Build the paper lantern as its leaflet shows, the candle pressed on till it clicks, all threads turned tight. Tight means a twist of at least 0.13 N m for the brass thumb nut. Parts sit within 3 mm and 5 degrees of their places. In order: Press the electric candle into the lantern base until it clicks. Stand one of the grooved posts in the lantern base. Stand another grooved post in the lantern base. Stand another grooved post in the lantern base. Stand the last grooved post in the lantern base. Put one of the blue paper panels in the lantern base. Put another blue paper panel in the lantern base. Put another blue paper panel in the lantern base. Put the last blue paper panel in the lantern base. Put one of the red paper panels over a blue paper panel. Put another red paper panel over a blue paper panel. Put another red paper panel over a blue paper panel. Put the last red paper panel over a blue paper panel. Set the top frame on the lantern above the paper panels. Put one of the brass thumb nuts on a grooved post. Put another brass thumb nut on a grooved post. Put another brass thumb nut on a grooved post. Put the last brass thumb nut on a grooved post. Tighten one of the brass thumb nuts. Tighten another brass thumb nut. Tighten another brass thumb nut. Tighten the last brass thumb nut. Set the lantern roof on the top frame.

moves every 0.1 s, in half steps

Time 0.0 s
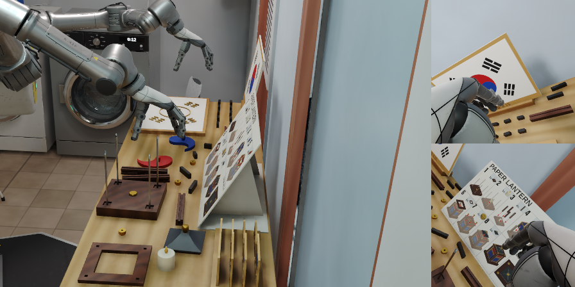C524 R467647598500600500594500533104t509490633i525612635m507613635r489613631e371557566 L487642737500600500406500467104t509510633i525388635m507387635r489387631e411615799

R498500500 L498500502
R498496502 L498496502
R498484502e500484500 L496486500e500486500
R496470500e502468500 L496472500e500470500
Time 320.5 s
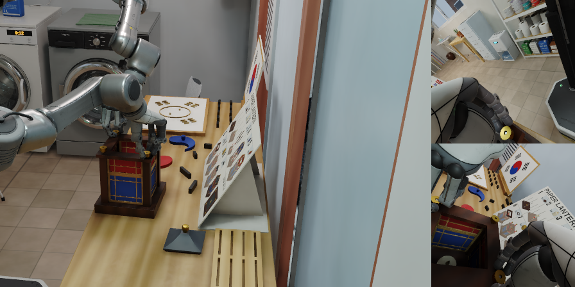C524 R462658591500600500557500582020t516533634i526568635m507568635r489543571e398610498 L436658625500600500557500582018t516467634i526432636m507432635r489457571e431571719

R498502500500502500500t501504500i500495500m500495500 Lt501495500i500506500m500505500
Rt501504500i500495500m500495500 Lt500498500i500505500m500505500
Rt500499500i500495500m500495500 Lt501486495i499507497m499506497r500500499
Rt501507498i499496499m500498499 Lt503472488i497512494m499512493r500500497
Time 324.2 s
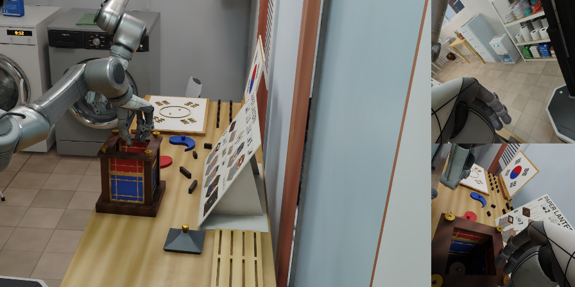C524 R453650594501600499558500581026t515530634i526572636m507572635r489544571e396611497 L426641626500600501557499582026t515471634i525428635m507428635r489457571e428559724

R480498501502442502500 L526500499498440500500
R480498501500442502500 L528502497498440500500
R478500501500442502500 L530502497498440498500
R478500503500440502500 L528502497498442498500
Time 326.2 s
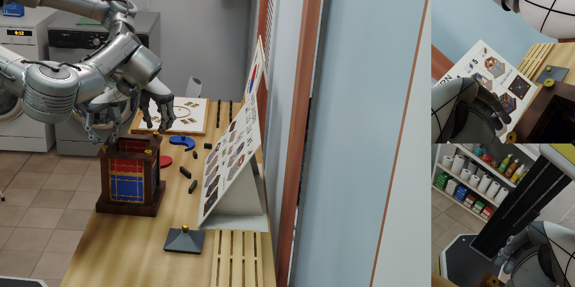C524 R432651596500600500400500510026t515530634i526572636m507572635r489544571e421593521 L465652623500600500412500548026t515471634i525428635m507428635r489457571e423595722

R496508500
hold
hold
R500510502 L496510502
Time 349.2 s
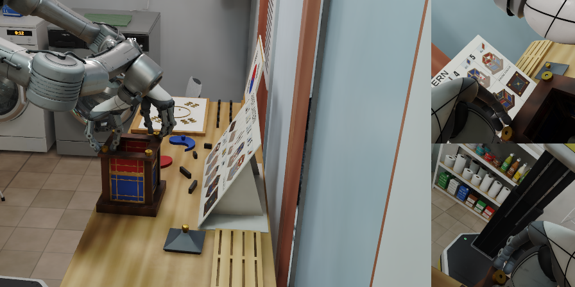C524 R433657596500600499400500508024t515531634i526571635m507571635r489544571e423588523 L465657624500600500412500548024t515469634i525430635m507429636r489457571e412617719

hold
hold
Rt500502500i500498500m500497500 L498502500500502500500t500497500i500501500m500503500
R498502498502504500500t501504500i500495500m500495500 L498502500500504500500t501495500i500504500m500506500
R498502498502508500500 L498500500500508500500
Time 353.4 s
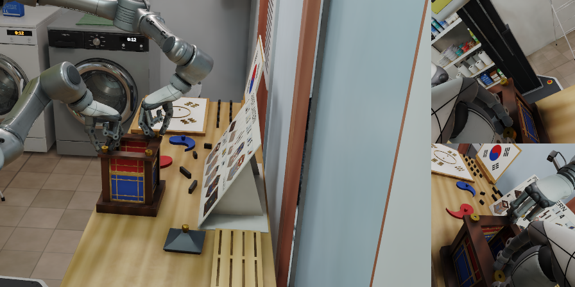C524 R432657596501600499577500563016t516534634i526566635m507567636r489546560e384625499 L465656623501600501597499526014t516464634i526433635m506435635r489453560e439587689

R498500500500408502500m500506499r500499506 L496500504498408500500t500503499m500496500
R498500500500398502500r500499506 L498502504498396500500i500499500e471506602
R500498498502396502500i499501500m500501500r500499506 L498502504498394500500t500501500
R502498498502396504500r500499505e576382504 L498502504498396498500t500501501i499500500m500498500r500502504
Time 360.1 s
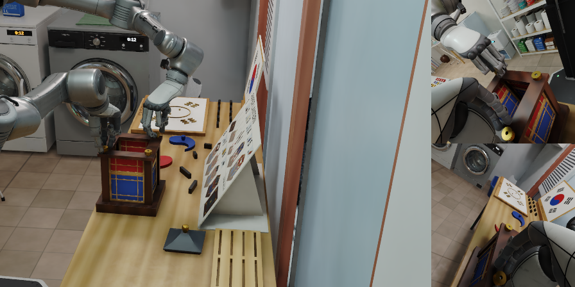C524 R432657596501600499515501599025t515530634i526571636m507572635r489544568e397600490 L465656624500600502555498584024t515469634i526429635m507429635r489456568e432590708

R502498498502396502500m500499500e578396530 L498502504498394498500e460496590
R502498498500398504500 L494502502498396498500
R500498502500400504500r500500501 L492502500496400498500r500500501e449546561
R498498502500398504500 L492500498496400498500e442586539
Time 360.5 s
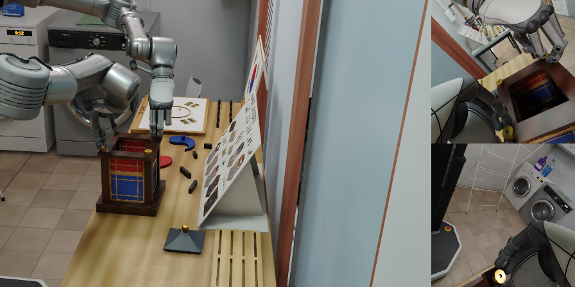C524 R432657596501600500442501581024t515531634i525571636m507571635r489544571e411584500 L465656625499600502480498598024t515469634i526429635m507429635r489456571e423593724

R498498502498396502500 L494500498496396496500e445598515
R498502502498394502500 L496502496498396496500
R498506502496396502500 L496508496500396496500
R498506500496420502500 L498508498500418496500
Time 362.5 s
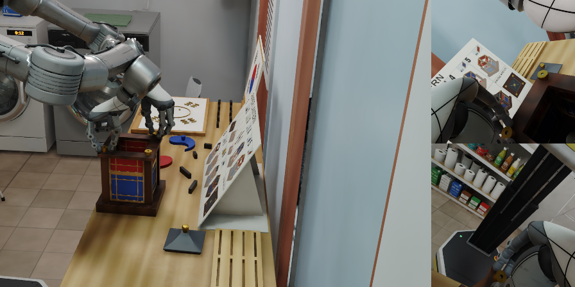C524 R432657596500600500402500519014t516535634i526564636m507566636r489543571e423584521 L465657624500600500418500557014t516465634i526435636m506435635r489456571e412617720

R498502498500556500500t500503501m500499500e478502455 L498500500500558500500t500494498i499504499m500502499
R498502498500578500500t500500499i500498499m500499499 L498500500500580500500t502480493i498510496m500508496r500500497
R498502498502596500500t501513495i499492497m499493496r500500499e454500420 L498500500500596500500t503469486i497516493m499513493
R498500496502602498500t502524490i498487495m499487494r500500497 L500500500498602502500t502474488i497514494m499511494r500500497
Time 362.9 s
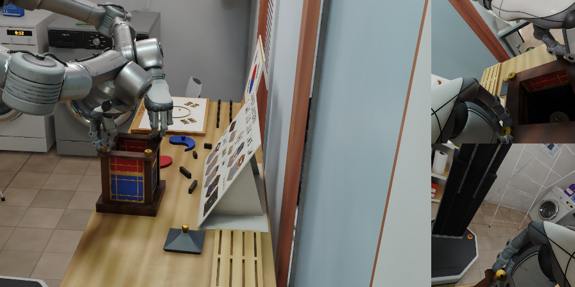C524 R432658596500600499432501573010t516537633i526562635m506564635r489544571e417585508 L465658624501600502468498595008t517461633i526437635m506437634r489456569e418601726

R498500496502602498500t502524491i497487495 L502500500498600502500t502475490i497514495m500511495r500500497e551418473
R498502496502602498500t502523491i497487495m500488495r500500497 L502498500498598502500t502476490r500500497
R496500498504602498500t502522491r500500497 L500498498500600502500t502477491r500500497
R494500500504600498500t501520492m500489495r500500497e426576454 L500498498500602502500t501479492i497514495m500510496r500499497
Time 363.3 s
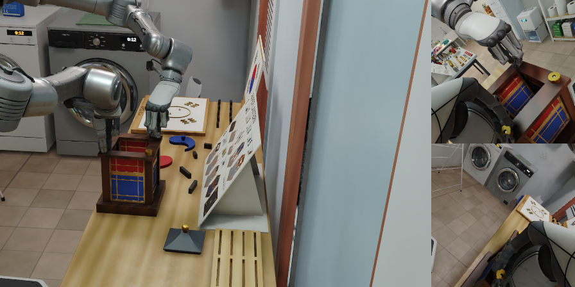C524 R432658596500600498502502600008t517539633i526562635m507564635r489544566e405587493 L465657624501600501542499591008t517460633i526436635m507437634r489456565e428590717

R494500500504602498500t501519493i497489496m499490496r500501497 L498498498500606502500t501481493i498512496m499509496r500499497
R494500500502606498500t501517494i497490496m499491496r500501497 L498498498500606502500t500483494i498511496m499508497r500499497
R494500502502606498500t501515494r500501497 L498498498502606502500t500485494i498510496r500499497
R496500502502606496500t500514495i498490496m500492496r500501497 L496500498502606500500t500486495i498509497m500506497
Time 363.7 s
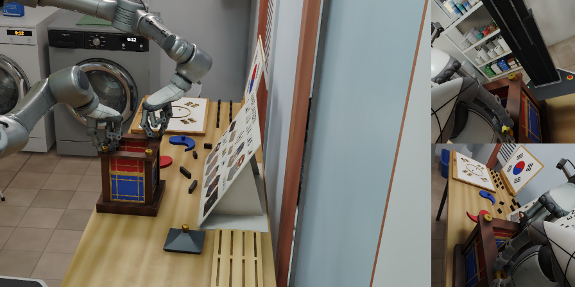C524 R432658596499600500572501569009t517538633i526562635m506564635r489545563e390612492 L465657624500600499594500533008t517461633i526436635m506437635r489455561e436590697

R496500502500604496500t500513496i498491497m500492497 L496498498502604500500t500487495r500499499e521484401
R496500502498572498500t500515495i498490497r500501498 L498498498504570500500t500485495r500499499
R496500502498528498500t500515495r500501499 L498498498504528500500t500485494
Rt500514496i498491497r500501499 Lt500486496
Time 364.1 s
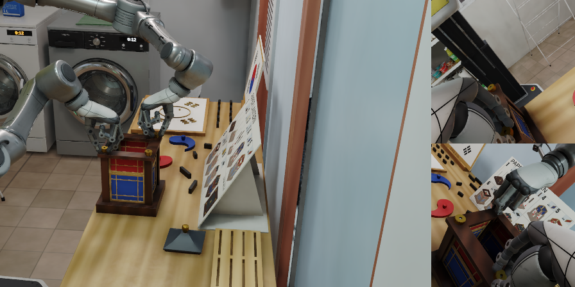C524 R432658596500600501594500533009t517538634i526562636m507564635r489546560e385628504 L465657623500600500600500492008t517461633i526436635m506437634r489454560e439588683

Rt500508498i498494498m500495498 Lt499490497i498507497m501504498
Rt500507498m500496498 Lt499490497
Rt499507498i498495498 Lt499490497
Rt500504499i499497499m500498499 Lt499494498i499504499m500503499
R496500498500498500500t500501500i500499500m500499500 L498498502500498500500t500499500i500501500m500501500
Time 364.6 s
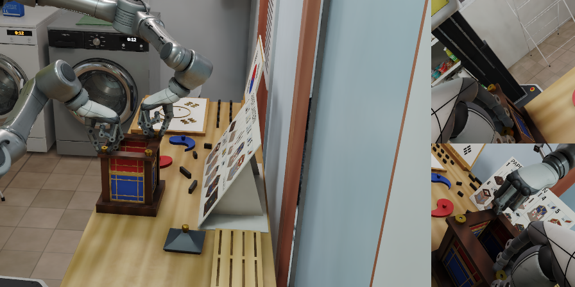C524 R432658596500600500594500533010t516537634i526563636m507564635r489546560e386628504 L465657623500600500600500492010t517462634i526436635m507436635r489454560e439587683

R496500496500494500500t500499500i501500500m500501500 L498498502500494500500t500501500i500499500m499500500
R498500498500488500500 L496500502500488500500m500500499
R498498498500476500500t500499500i499500500 L496498502500476500500t500501500i500499500m500499500
R498496498500456500500t500498500m500501500 L498496502500456500500i500499500m500499500
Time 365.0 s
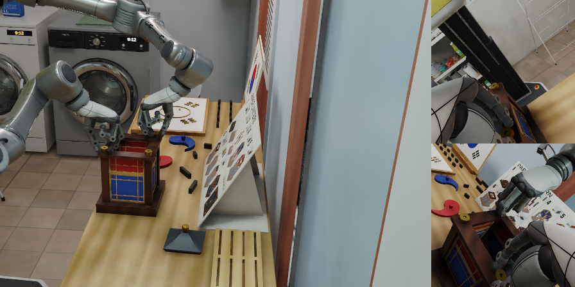C524 R432657596500600500590500543013t516536634i527565636m507566636r489546560e386625501 L465657623500600500600500502013t516464634i526434635m506435635r489454560e439588685

R498496500500436500500t499496500i499503499m500504500 L498496502500436500500t500503500i500496500m500496500e491502557
R498498500500414500500t499495500i499507498m500506499r500498504 L498498502498416498500t499505500i500495500m500494500r500502504
R498500500500400502500r500497507 L498500504498400498500t499505500m500495500r500503507
R500498500502396502500i500504500m500502500r500498508 L496500504498396500500m500498500r500503507e467504602
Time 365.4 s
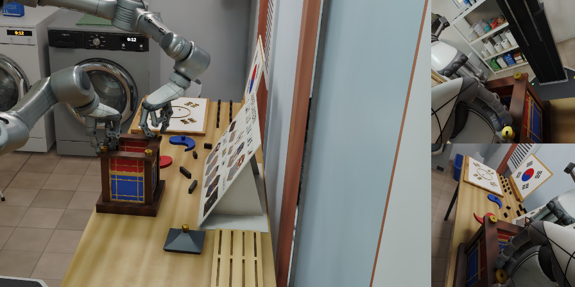C524 R432657596501600498549501587024t515531634i525571635m507571635r489544564e392606490 L465656624501600501580499559023t515468634i526430635m506429635r489456564e435589702

R502498498502398502500r500499506 L496502504498396500500t500501500r500501506
R504498496502400502500i500499500r500500504e577382526 L496502502498396500500r500500505
R502498498500400502500i500499500m500499500r500500503 L496502502496398498500
R500496502500400502500i500499500 L494502500496402498500e453532566
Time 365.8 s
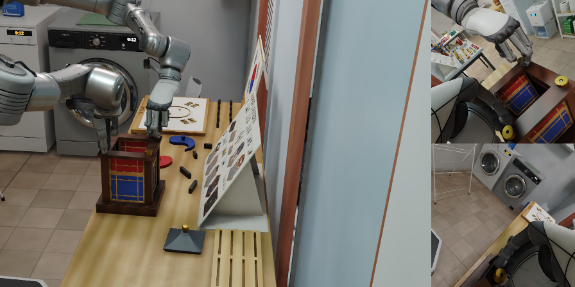C524 R432657595502600499474501597024t515531634i525571635m507571635r489544570e408582495 L465656624500600502515498599024t515469634i526429636m506429635r489457571e427589720

R498496504500400504500 L494500500496402498500e446570547
R498498504500398504500 L494500498498398496500
R500500502498396504500 L494502498498396496500i499500500
R498504502498396502500 L496506498498396496500
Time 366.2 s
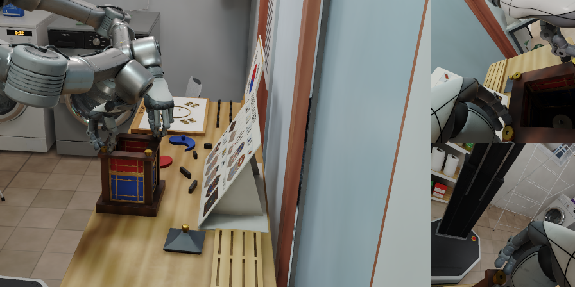C524 R432657595501600501414500551024t515531634i526571635m507571635r489544571e419581511 L465656624499600501442499582024t515469634i526429636m506429635r489457571e416606726

R498506502498404502500 L498508498500406496500
R498504502496444500500 L498504496500444496500
R498502502496482500500 L498502496500480498500
L496502498
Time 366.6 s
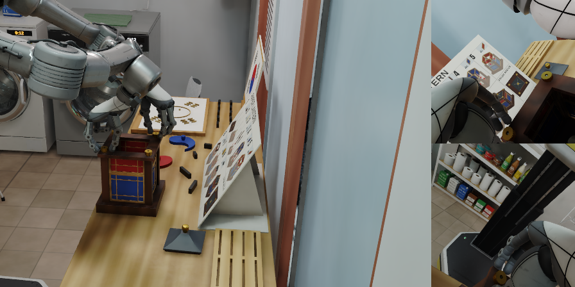C524 R432657596500600500400500508024t515531634i526571635m507571635r489544571e425582522 L465657624500600499412500548024t515469634i525429636m506429635r489457571e412618719

hold
hold
hold
L498502498
L498504498
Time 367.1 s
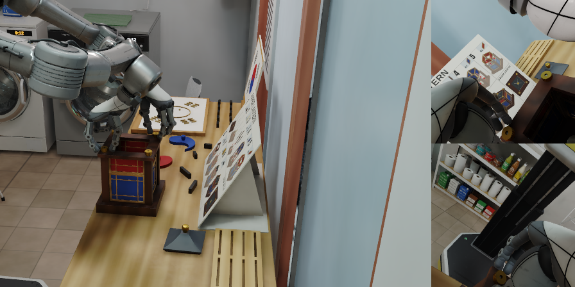C524 R432657596500600500400500508024t515531634i526571635m507571635r489544571e425582523 L464657624500600500412500548024t515469634i525429636m506429635r489457571e412618719

hold
hold
Li500501500m500499500
R498502500500502500500t500503500i500497500m500496500 L498500500500502500500t501497500i500504500m500503500
R498502502500504500500t501504500i500496500m500495500 L498500500500506500500t501496500i500505500m500504500
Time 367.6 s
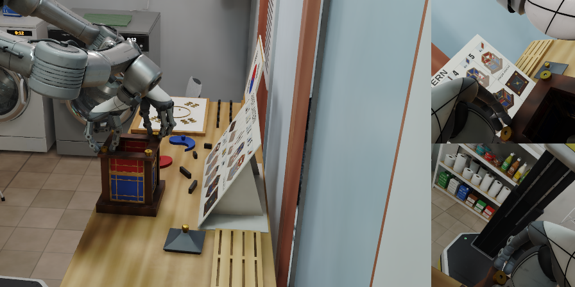C524 R432657596500600500400500509023t515531634i526570635m507570635r489544571e425582523 L464657624500600500412500548023t515469634i525430636m506429635r489457571e412618719

R498500502502508500500i500496500m500495500 L498500500500510498500t501496500i500505500
R498500500502516500500t501504500i500496500m500495500e495494486 L498502500500516498500t501496500i500505500m500504500
R498502500500534500500i500496500 L498502498500534500500m500504501
R498502500500556500500t500499500i500501500m500499500 L498500500502556500500t500501500i500501499m500504500
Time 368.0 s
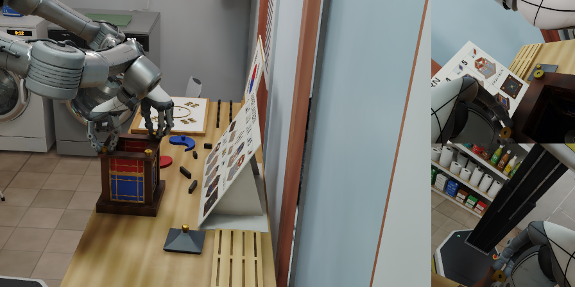C524 R432657596500600500403500524013t516535634i526565635m507564635r489544571e423582520 L464658624500600500421500561014t516465634i525435636m506435635r489457571e413615722

R498502498500580498500t501514496i499495498m500494497r500500498 L500500500500580500500t501487495i499507497m500504497r500500499
R496502496500596498500t503527489i498488495m499489494r500500497e454498418 L500502500500596502500t503474490i498513495m500509494r500500497
R496502496502602500500t503531486i497485494m499486492r500500497 L500500502500600502500t503469487i497515494m500511494
R496502496504602500500t503528488m499488494r500500497 L502498502498600502500t503468486i497516494m499512494r500500497e551418473
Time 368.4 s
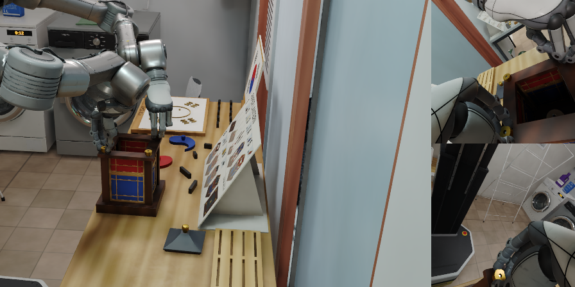C524 R433658596500600498439501580009t517538633i526564635m506561634r489544569e415582504 L465658624501600502477499597008t517462633i525437635m507438633r489457569e421595725

R494500496504600498500t503527489i497485495r500500497 L502498500498600502500t503470487m499511495r500500497
R494500500502600498500t502526489i498485495r500500497e429552437 L502498498500600502500t502473488i497516494m499510495r500500497
R494500500502602500500t502524490i498486495m500489495r500501497e418600452 L500498496500602502500t502477490i497516494m500508496r500500497
R492500500504604498500t501522491i498488496m500491496r500501497 L500498496500606502500t501480492i498513495m500507497r500499497
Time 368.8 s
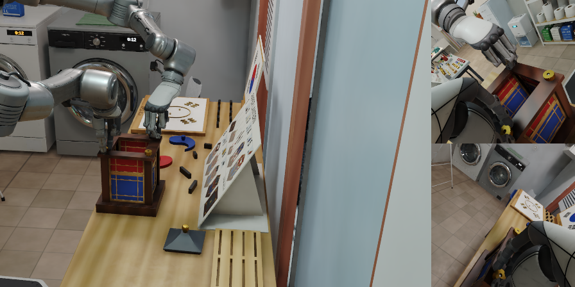C524 R433658596499600498502502600008t517539633i526564635m506561634r489544565e401592491 L465658624501600501542499591007t517461633i525436635m506438633r489457566e431589713

R492500502502604496500t501519492i498489496m500492496r500501497 L498498498500608502500t501482493i498514495m501506498r500499497
R494502502502604496500t501517494i498490497m500493497r500501497 L498498498502606500500t500483493i498513495r500499497
R496502504500608496500t500516495i498491497 L498498498502606500500t500485494i497512495m500505497r500499498e527486393
R496500504500604496500t500515495r500501498 L498498498502602500500t500486495i497511496m500505497
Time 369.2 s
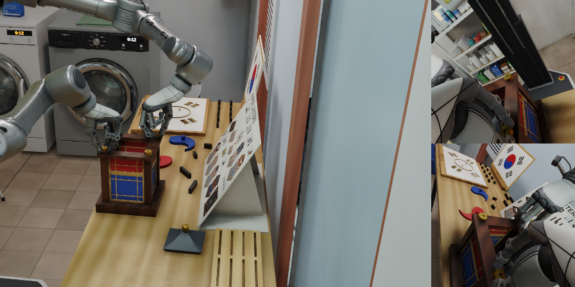C524 R432658596499600500579501561009t517538634i526564635m507562634r489545561e388619496 L465658623500600499597500523008t517461633i526437635m506437634r489455561e438588691

R496500502500570498500t500515495i498492497m500494497r500501499 L498498500504570500500t500485495r500498499
R498500502498528498500t500514495 L498498500504528500500t500483494i498512496m500505498
R498500502t500513495 Lt500483494i498511496
Rt499510497i498495498m500496499 Lt500488496i498509497m500503499
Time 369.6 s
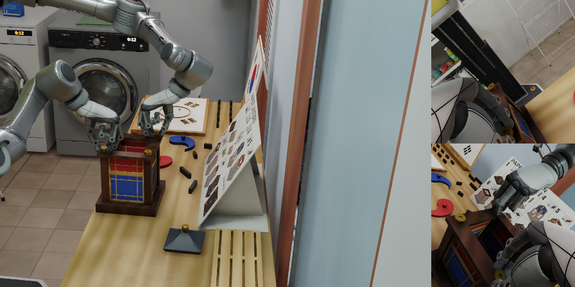C524 R432658596500600500594500533009t516538634i526564635m507562634r489546560e386628504 L465658623500600500600500492008t517462633i526437635m506437634r489453560e439588683

Rt499510497i498494498 Lt500489496
Rt500512496m500495498 Lt500489496
R498500502t500512496i499493498 Lt500489496
Rt499512496 L498496502t500488496
R498498502t499512496 Lt500487495i498510496
Rt499512496 Lt500486495
Rt499512497 Lt500487495
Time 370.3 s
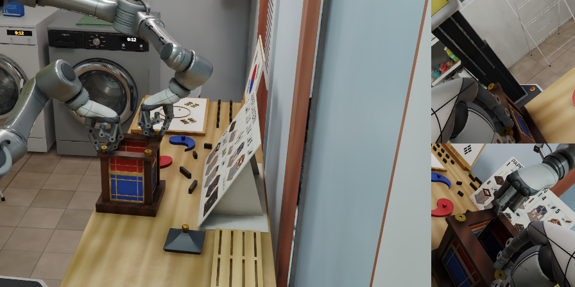C524 R432657596500600500594500533010t516537634i526564635m507562635r489546560e386628504 L465658623500600500600500492009t517462633i526437635m506437634r489453560e439588683

Rt499511497 Lt500486495m500504498
Rt499511496m499496498 Lt500486495i498511496
Rt500507498i499496499m500497499 Lt500491497i498506498m500503499
R496500502500498500500t500501500i500499500m500499500 L496496500t500499500i500501500m500501500
R496500502500494500500t500499500i500501500m501500500 L496496500500494498500t500501500i500499500m500499500
R496498502500488500500m500501500 L498496500500488500500
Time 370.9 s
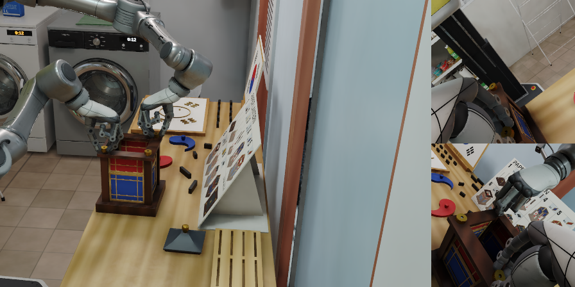C524 R432657596500600500593500535012t516536634i526565636m507562635r489546560e386628504 L465657623500600500600500494011t516463634i526435636m506436635r489453560e439587684

R496498502500476500500t500499500i500501500 L498498500500476500500t500500499i500499500m500499500
R496498500500458500500t500499500i500501500m500501499 L498496502500456500500t500501500m500498500e496498536
R496498500500436500500t499496500i500504500m500504499 L496496502498436500500t499503500i499497500m500496500
R498498500500414500500t499496500i500504500m500507499r500498504 L496498502498416500500i499497499
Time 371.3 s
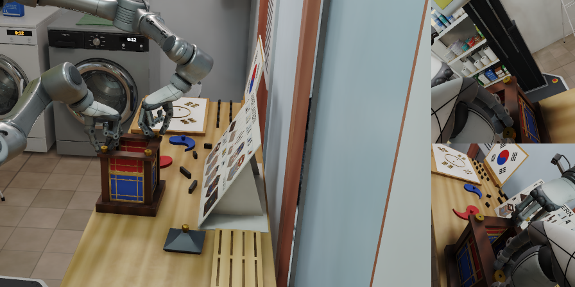C524 R432657596501600499572500570018t516533634i526568635m507567635r489546560e388619496 L465656623500600501594499534017t516466633i526433636m506433634r489453560e438588691

R498498500502402502500m500507499r500497507 L498500504498400500500i500496499r500501501e475506595
R500498500502398502500m500504500r500497507 L498502504498396500500t500502500m500498500r500502505
R502500498502396502500t500499500m500500501r500499506 L496502504498396500500t500502501m500498501r500501506
R504500496500398504500r500500504 L496502504498398498500i500500501r500501506
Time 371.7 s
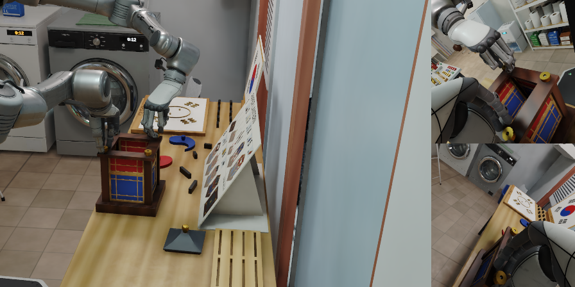C524 R432657596501600499511501599024t515531634i526570636m507572635r489543568e400592490 L465656624500600502551498586021t516468634i526430635m506431635r489455565e431589711

R504498498500402502500e572420547 L496502504498398498500t500501501i499500501r500501505
R500496502500402502500r500500502 L494502502496400498500t500501500r500501504e455526566
R496498502500400504500 L492502498496402498500r500501503e446566549
R498498502498396504500 L494500498496398498500e445592527
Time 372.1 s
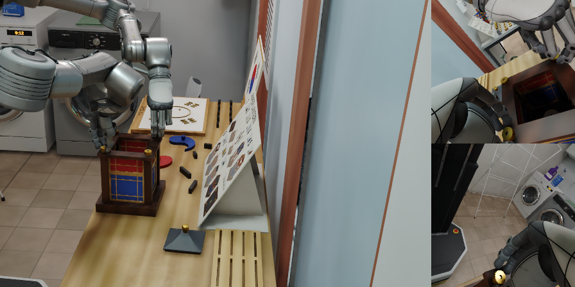C524 R432657596501600501433500574024t515531634i526570636m507571635r489543571e414581502 L465656624499600501469498595023t515469634i525430636m506430635r489456571e422594725

R500500502498396502500 L496502498498396496500
R498504502498396502500 L496506498500396496500
R498506502496406502500 L496506496500406496500
R498504500496444500500e527494557 L498504498500444496500
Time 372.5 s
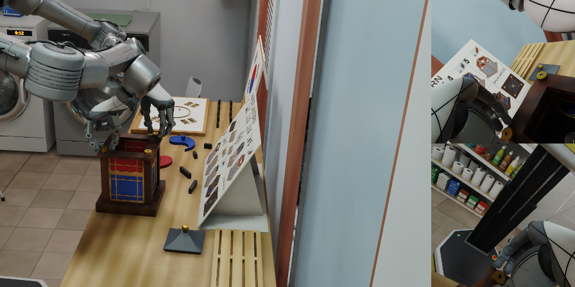C524 R432657597500600502401500512024t515531634i526570636m507571635r489543571e424582520 L464657623499600499414499551024t515469634i525430636m506430635r489457571e413615721

R498504498496480500500 L498504498
L496502498502496498500
hold
L498502500
hold
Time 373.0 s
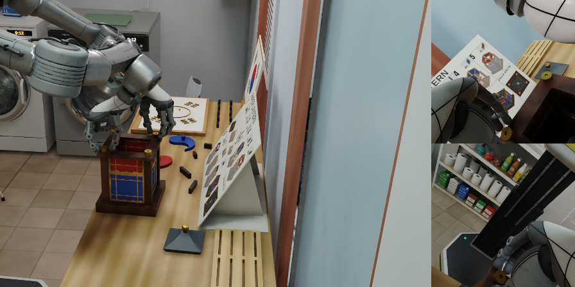C524 R432657596500600500400500508024t515531634i526570636m507571635r489543571e425581523 L465657624500600500412500548024t515469634i525430636m506430635r489457571e412618719

hold
L498502498
R496502498 L498504498
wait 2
Ri499499500m500499500 Li500501500
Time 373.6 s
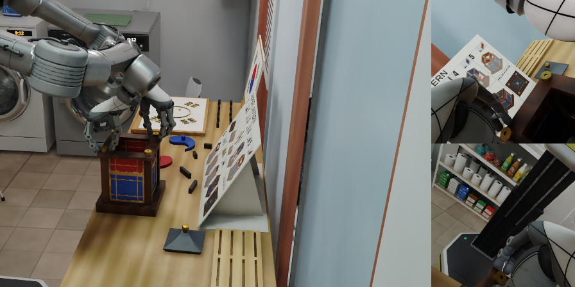C524 R432657596500600500400500508024t515531634i526570636m507571635r489543571e425581523 L465657623500600500412500548024t515469634i525430636m506430635r489457571e412618719

R498502500500502500500t501503500i499496500m500496500 L498502500500502500500t501496500i500505500m500504500
R500502500500504500500t501504500i500495500m500495500 L498502500500506500500t501495500i500506500m500505500
R500500500500508500500t501504500i500494500m500495500 L498500500500508500500i500506500m500505500
R498500500500516500500t501504500m500495500 L498500500500514500500t501496500i500504500m500505500
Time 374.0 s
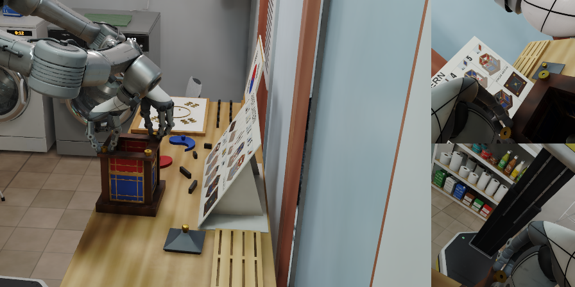C524 R432657596500600500401500511015t516534634i526565636m507567636r489543571e425582522 L465657623500600500414500551015t516466634i525435636m506434635r489457571e413617720

R498502500500536500500m500499500 L498500498500536500500t500495499i500504499m500502499
R498502498500556500500t500499500m500498499 L498502500500558500500t501484495i499508497m500506497r500500497
R498502496502578498500t501510497i499494498m500494497r500500499e465500432 L498502500500580500500t502477491i498511495m500509495
R498502498502596498500t502519493i498489496m499489495r500500497 L500500500498596500500t502478491r500500497
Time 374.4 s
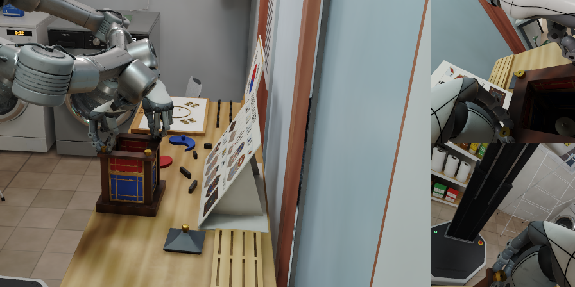C524 R432658596501600499419501558011t516537634i526563636m507565635r489543571e420582512 L464658624501600501451499587008t517462633i526438635m506437634r489457568e416606725

R498502498502602500500t502523491i498488495m499488494 L500500500498600502500t502476491i498511496m500511495r500500497
R498502496502598500500t502521492m499489495r500500497 L502498500500596502500t502476491r500500497e553416471
R498502496502598498500t502520493i498488496r500500497 L502498500500596502500t502477491r500500497
R496500498502598498500t501520493r500500497e431546437 L502498498498598502500t501480492i497510496m499510496r500499497
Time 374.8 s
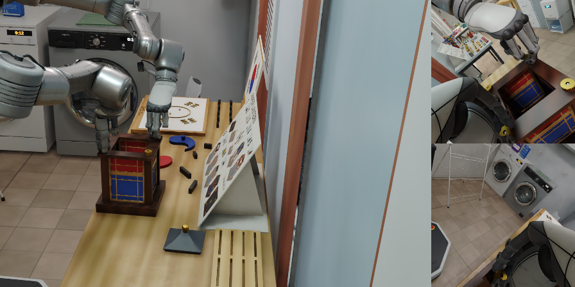C524 R432658596500600498481502598008t517539633i527562635m506564635r489543567e409582497 L465658624501600501522499597008t517461633i526438635m507437635r489456565e426589721

R496500500504602498500t501519493r500501497 L500498496498602502500t501483494i497510497m499509497r500499497
R496500500504604498500t501518493i497490496m500490496r500501497e414618470 L500498496500604502500t501484495i498509497r500499497
R494500500502604496500t501515495i497491497m500492497r500501497 L500498496502606502500t501485495m500508497r500499498
R496500500500606496500t500513496i497492497m500493497r500501497 L500500496502606500500t501486495i498508497m500507497
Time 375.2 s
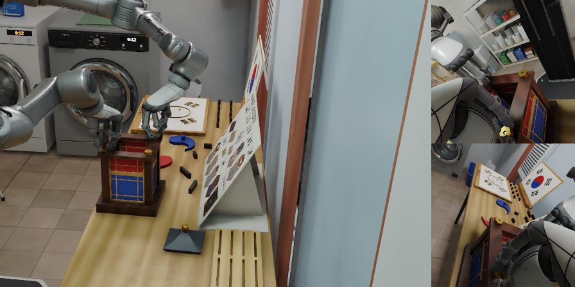C524 R432658596499600499556501583009t517538633i526562636m507564635r489544563e393605490 L465658624501600499585500553008t517462634i526438635m506437635r489455561e435589702

R496502502500606496500t500512496i498492497 L498500496502606500500t500488496i498507498m500505498r500498499
R496502502500606496500t500511497i498492497m500493497r500501498 L498500498502606500500t500489497i498506498e521484399
R496500500500576498500t500510496i498493497r500501499 L498500498504574500500t500489497
R496500500500532498500t500510497m500494498r500502499 L498498498504532500500t500489497
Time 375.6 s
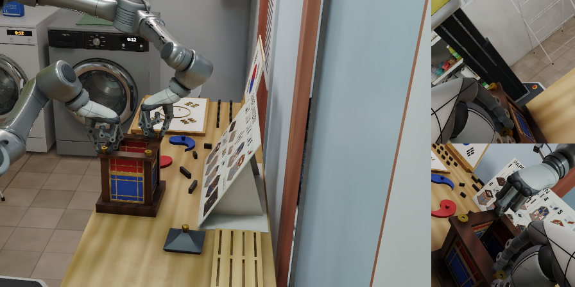C524 R432658596499600501593500536009t516538634i526562636m507564635r489546561e385628503 L465658623500600499600500495009t516463634i525438635m506437635r489453560e439587684

Rt500510497 Lt500490497i499505498
R498500500t500513496i498491497m500493497 Lt500491497m500505498
Rt500514495m500492496 Lt500491497
Rt500514495 Lt500491497m500504498
Rt500514496 Lt500490496m500505497
Rt500514496 L496498500t500489496
Rt500514496 Lt500488496i499506498m500506497
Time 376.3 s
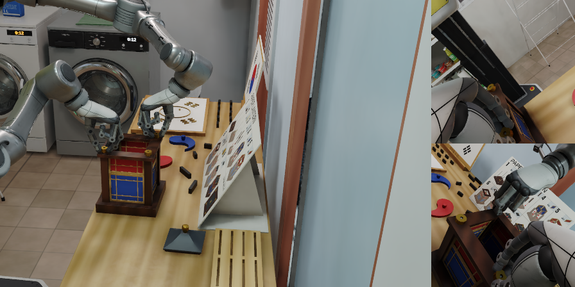C524 R432658596500600501594500533009t516538634i526562635m507564635r489547560e385629504 L465658623500600500600500492010t516463634i526438635m506437635r489453560e439586683

Rt500510497i499493498m499494498 Lt500483495i499508497m500507497
Rt499508497i499494498m499495498 Lt501481493i498509496m500509496
Rt499507498m500496499 Lt501481493
Rt499505499i499496499m500497499 Lt500488496i499506498m500506498
R496500498498498500500t500501500i500499500m500499500 L498498500500498500500t500497500i500502500m500501500
